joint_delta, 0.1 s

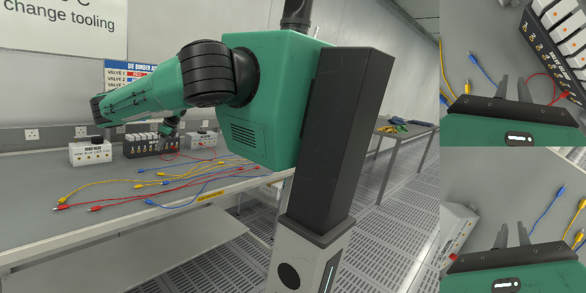R joints 86 57 -109 90 -115 66 -91, 653 -457 84, 24 -26 -94, -72 -69 0, 22. L joints 69 14 -84 82 50 -94 111, 652 40 84, 25 23 -94, 68 -73 0, 22. Torso joints 736. Base. Camera -343 573 457, 70 -65 -29, -65 -75 11

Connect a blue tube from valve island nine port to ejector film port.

R494540501473516522566500 L473553521554501449624500 B500500500
